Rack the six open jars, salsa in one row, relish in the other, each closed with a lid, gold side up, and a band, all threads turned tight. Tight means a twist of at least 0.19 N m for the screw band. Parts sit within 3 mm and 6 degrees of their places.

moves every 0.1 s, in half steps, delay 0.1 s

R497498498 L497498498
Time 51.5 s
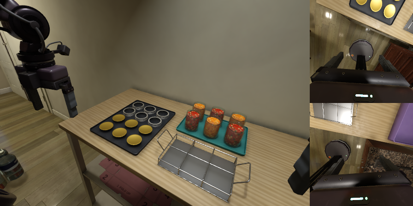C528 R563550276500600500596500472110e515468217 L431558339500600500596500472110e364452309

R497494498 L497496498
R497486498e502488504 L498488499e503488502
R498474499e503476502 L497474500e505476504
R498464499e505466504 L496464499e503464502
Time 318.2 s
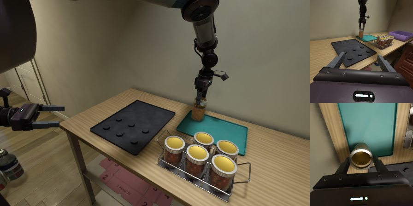C528 R562591421499600500441500419070e526485366 L413581368593517532533500406100e291520327

hold
hold
hold
hold
R497496498
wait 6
R497504498
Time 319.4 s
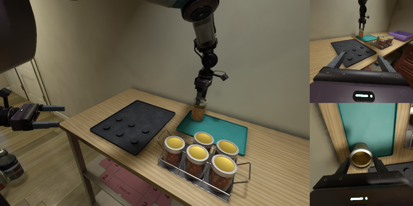C528 R562591421499600500441500419070e526485366 L413581368593517532533500406100e291520327

R497512498
R497512498
R497510498
R498510496e494502511
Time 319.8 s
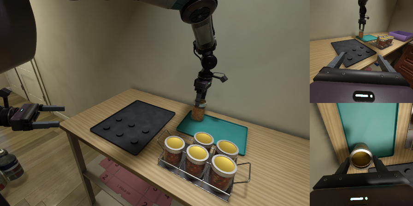C528 R562593422499600500441500419070e525486367 L413581368593517532533500406100e291520327

R498508496
R498504499
hold
hold
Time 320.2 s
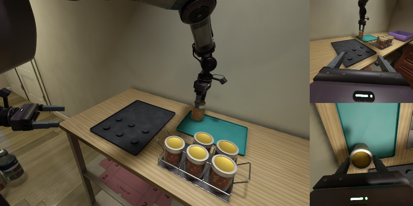C528 R562595421499600500441500419070e525486368 L413581368593517532533500406100e291521327

hold
R498504499500528500500
R498506499500560500500
R498506496500584500500
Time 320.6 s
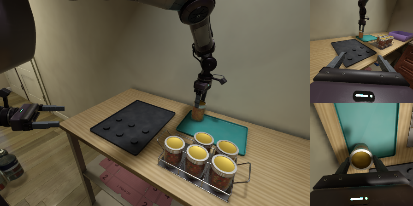C528 R562595422499600500434500425070e524487368 L413581368593517532533500406100e291521327

R498506496500598500500
R500508497500602500500
R500508497500604500500
R498508496500604500500
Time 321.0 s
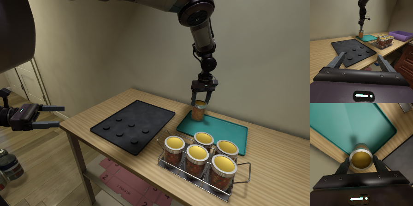C528 R562595422500600501401500485070e524488368 L413581368593517532533500406100e291521327

R498508496500604500500
R498508496500604500500
R498508496500604500500
R498508496500604500500
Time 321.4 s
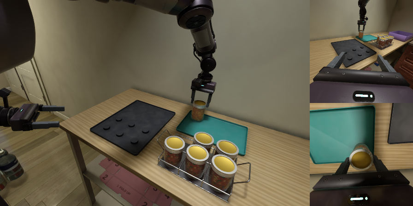C528 R562595422500600501420500560070e525490367 L413581368593517532533500406100e291521327

R498508496500604500500
R498508496499604502500
R498508496499600502500
R498508496500586500500
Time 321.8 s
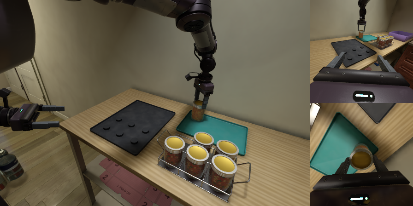C528 R562595422500600500486500599070e524492367 L413581368593517532533500406100e291521327

R498506496500566500500
R498506496500538500500
hold
hold
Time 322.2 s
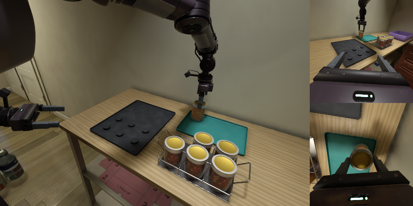C528 R562595421500600500535500594070e524493366 L413581368593517532533500406100e291521327

R498492496
R494474495500496500500
R482440491500484500500
R465408483500470500500
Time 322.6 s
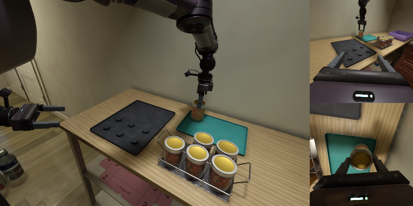C528 R562594422500600500534500594070e525492365 L413581368593518532533500406100e291521327

R448392475502450501500
R440398474502432501500
R438426475500422500500
R439456478500418500500 L503500500
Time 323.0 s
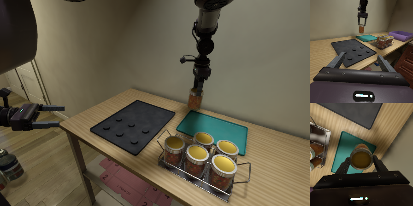C528 R552574417501600500498500600070e532477351 L413581368593517532533500406100e291520327

R440478479500418500500e507486475 L519500507
R442492478500420500500 L539500512
R440496476500420503500 L567502521
R440496474499420502500 L591502530
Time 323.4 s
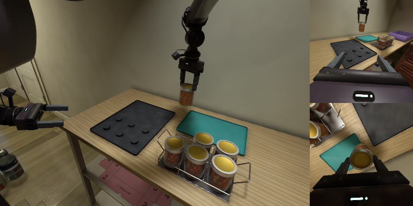C528 R539568413501600501440500580070e533472344 L417581370593517532533500406100e294523329

R438496475500418500500 L609502536e581548552
R438496475500418500500 L619500542e596546556
R438496475500420500500 L624500543e605542551
R441496475500420500500 L625502541e613536544
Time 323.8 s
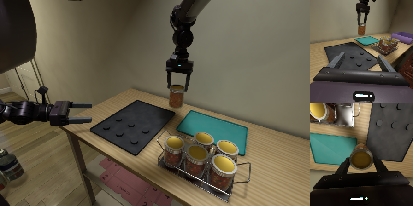C528 R526568408500600500404500529070e533469340 L441582378593517532533500406100e311534339

R441496475500420500500 L624502543e619526539
R440496474499418502500 L621500540e621516533
R438496475499418502500 L610500537
R438496475502420501500 L594502532
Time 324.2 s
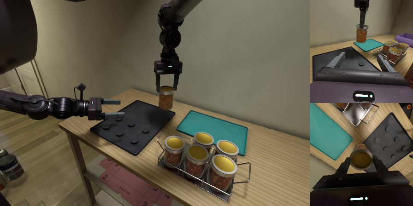C528 R513568403500600500406500467070e533468339 L470582387593517532533500405100e337540347

R438494475502420501500 L567502524
R438494475500420500500 L540500513
R437496474500420500500 L516498505
R437496474500420500500
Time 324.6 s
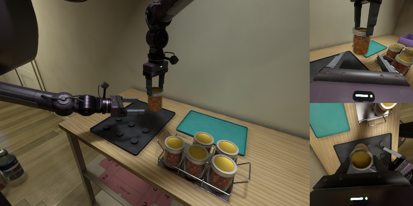C528 R500568399500600500443500418070e533468340 L486583393593517532533500406100e355540349

R441496475500424500500
R443496476499432502500 L497500498
R456496481499452502500
R470496487500472500500
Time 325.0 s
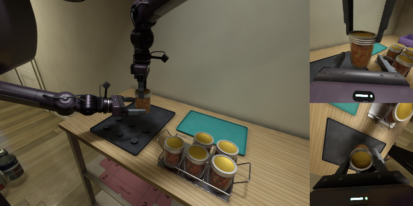C528 R486568394499600500498500400070e533471344 L487583394593517532533500406100e356540349

R486496492500488500500
R494496495500496500500
hold
hold
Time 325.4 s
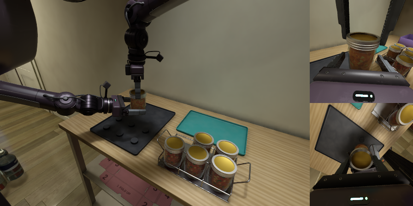C528 R483568392499600500512500401070e533472346 L487583394593517532533500406100e356540349

L497498498500500500460
L498498496500500500460
L498498496500500500460
L498498496500500500460
L498498499500500500474
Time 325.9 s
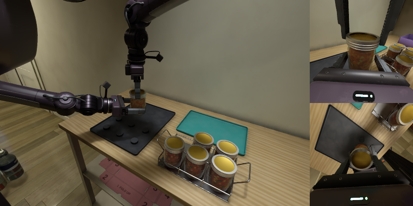C528 R483568392499600500511500401070e533472346 L487583393593518532533500406076e356540349

hold
hold
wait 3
R497496498501532498500
R497496498501566498500
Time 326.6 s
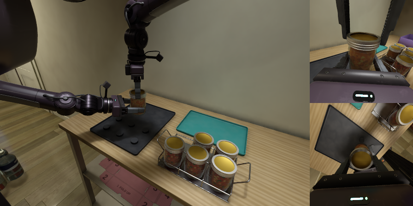C528 R483568392499600499511499401070e533472346 L487583394593518532533500406069e356540349

R498496499500588500500 L498498496
R498498499502602501500
R498498499503608500500
R498496499501608498500
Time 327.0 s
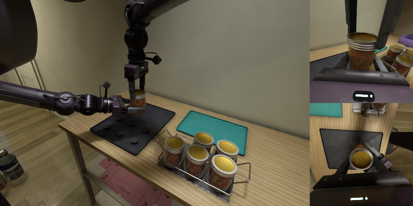C528 R483568392499600499450499413070e533472346 L487583394593518532533500406069e356540349

R498496499501608498500e502508501
R498498499501610498500
R498496499501610498500
R500496497501610498500
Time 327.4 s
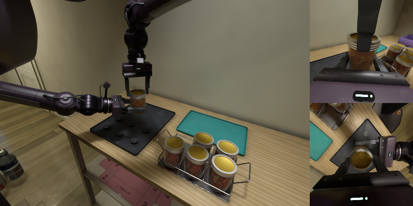C528 R483568392500600500402500479070e533473346 L487583394593517532533500406069e356540349

R500498497501608498500
R500498497501608498500
R498496499501610498500
R498496499501610498500
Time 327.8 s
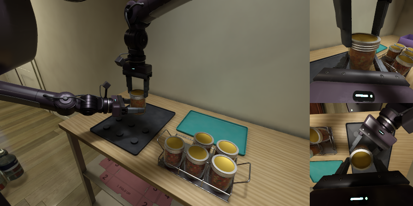C528 R483569392500600500419500558070e533473346 L487583394593518532533499406069e356540349

R497498498501608498500
R498498496503608500500
R498496496502608501500
R498496499500610500500
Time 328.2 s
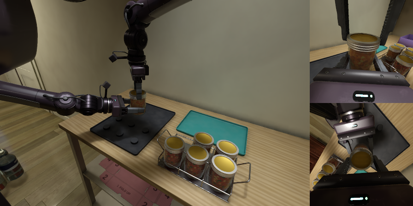C528 R483569392500600500489500599070e533473346 L487583394593517532533500406069e356540349

R497496498500610500500
R497498498501608498500
R497498498501608498500
R497496498500606500500e503506500
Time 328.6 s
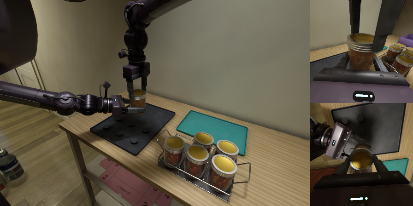C528 R483569392500600499566500575070e533473347 L487583394593518532533500406069e356540349

R497496498502594501500
R497496498503580500500
R497496498501566498500
R498496499500556500500
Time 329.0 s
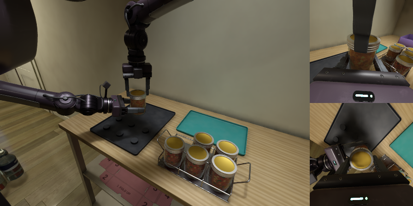C528 R483569392500600499599500513070e533474346 L487583394593517532533500406069e356540349

R498498499502550501500
R498496499503544500500
R497496498501526498500
hold
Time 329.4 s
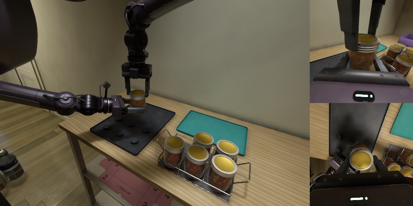C528 R483569392500600499596500474070e533473346 L487583394593518532533500406069e356540349

hold
hold
L500498497502500501523
hold
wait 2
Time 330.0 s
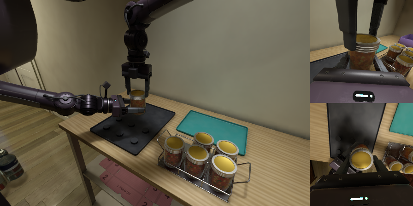C528 R483569392500600499596500470070e533474346 L487583394593517532533500406069e356540349

R498496496500500500500
L497498498500500500500
R512496501
R531496509
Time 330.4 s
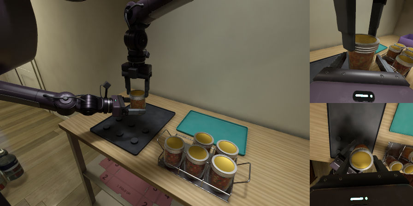C528 R483569392500600499595500470070e533474346 L487583393593518532533500406092e356540349

R512494501
R452496480
R442496478
R491496495
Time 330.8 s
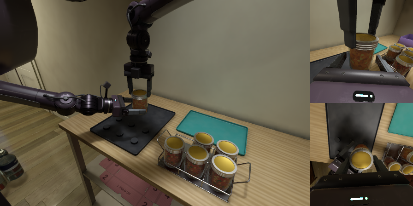C528 R482569392500600500595500470070e533474347 L487583393593518532533500406092e356540349

R534496511
R552496515
R519496502
R453496479
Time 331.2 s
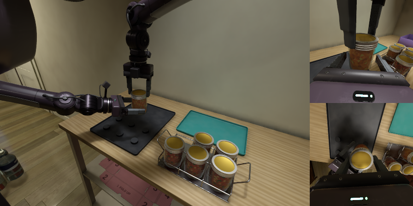C528 R486569393500600499595500470070e533472345 L487583394593518532533500406092e356540349

R440494476
R488494496
R533496513
R552496515
